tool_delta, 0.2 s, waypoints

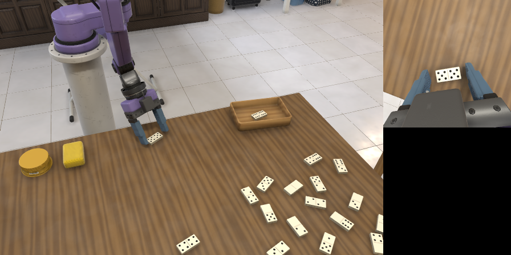R -115 652 717, 34 88 -33, -70 0 -71, 68. Camera 675, 0 66 75, 100 1 0

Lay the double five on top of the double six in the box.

R499500505500500500460
